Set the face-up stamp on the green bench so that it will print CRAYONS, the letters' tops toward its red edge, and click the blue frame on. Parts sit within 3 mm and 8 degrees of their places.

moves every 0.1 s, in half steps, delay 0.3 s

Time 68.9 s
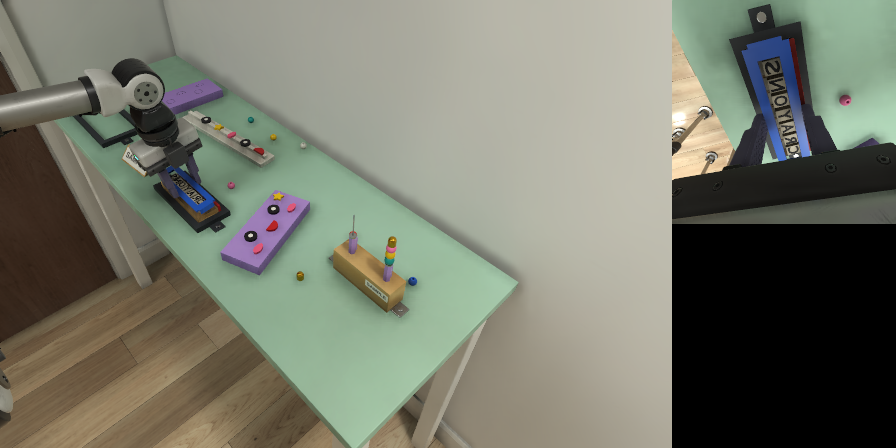C545 R429649421509599508573488568041e358584354

R498510499494500508500
R498510499495500506500
R498508499
hold
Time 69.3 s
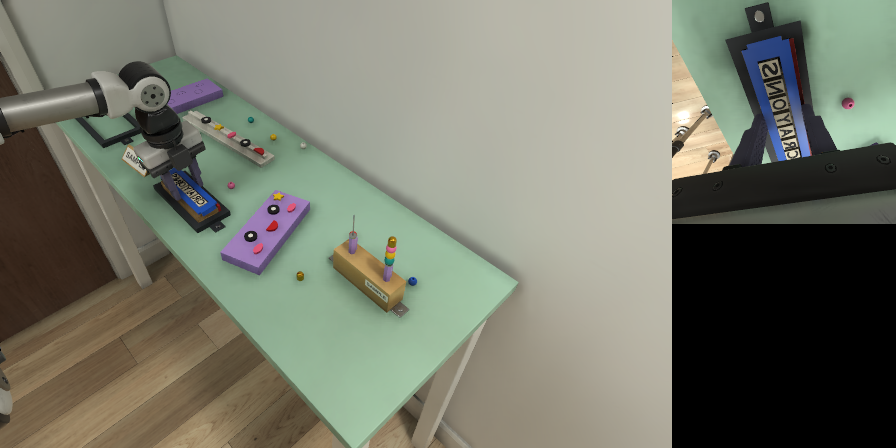C545 R429651422506600506573492568041e360584356

hold
R500502500500500500510
R500502500500500500509
hold
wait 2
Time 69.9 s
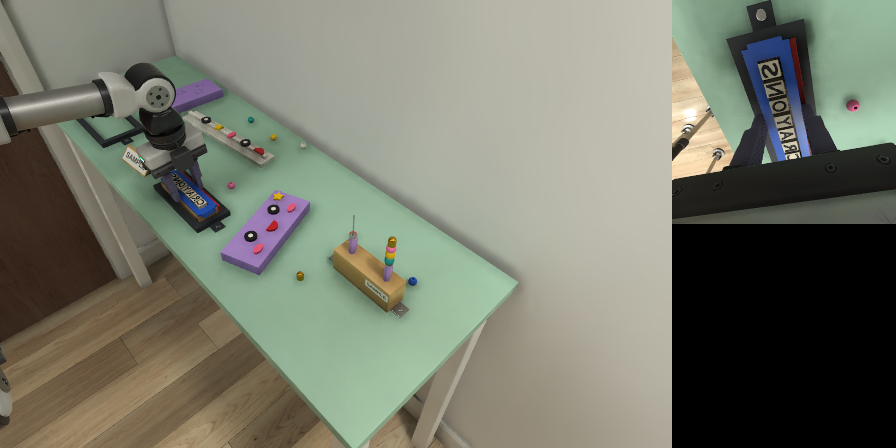C545 R429651421504600504573494568041e361584357

hold
R500498500498500503500
R500492500492500507500
R502488501491502508473
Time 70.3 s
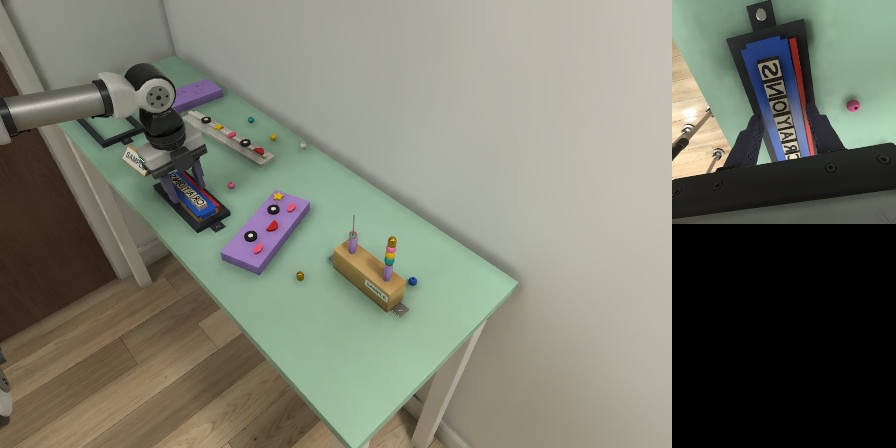C545 R429652421504600504573494568050e361584357

hold
R500498500499500502500
hold
R500502500
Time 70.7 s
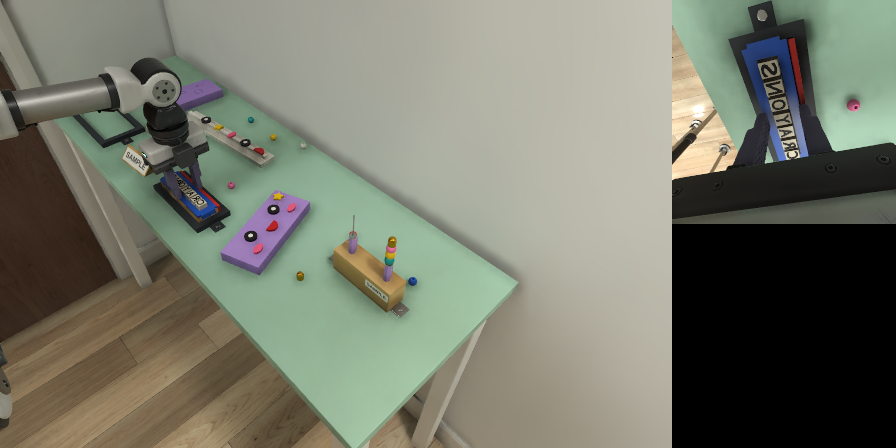C545 R429650421500600500574500567023e364582359

R500508500
R500516500
R500522500
R500530500
R500540500
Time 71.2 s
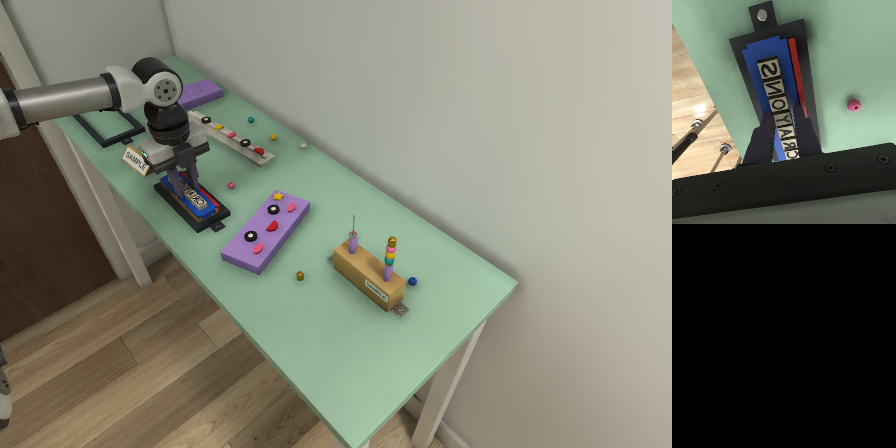C545 R429651421500600500574500568023e364583359

R498544499
R498542499
hold
hold
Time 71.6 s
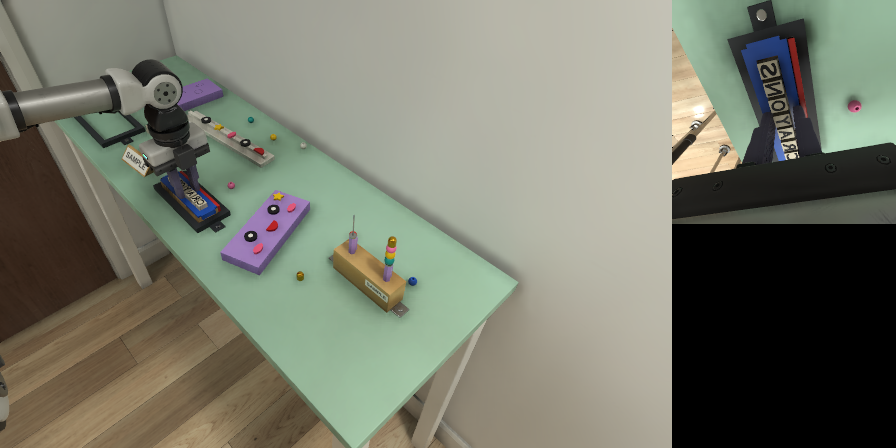C545 R429651421500600501574499568023e364583359

R498526499
R498508499
R497482500
R494456505500500500540
R486434515500500500540
R480434522500500500540
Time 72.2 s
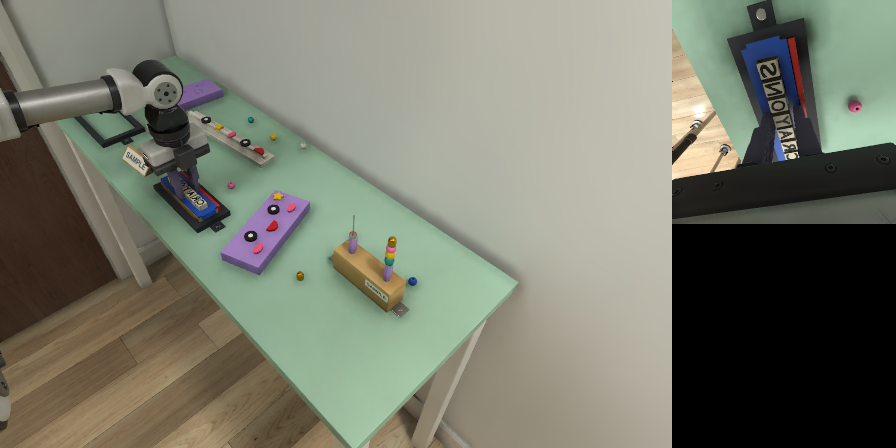C545 R429651421500600500574500568023e364583359

R479450524500500500540
R482468519500500500540
R489484511
hold
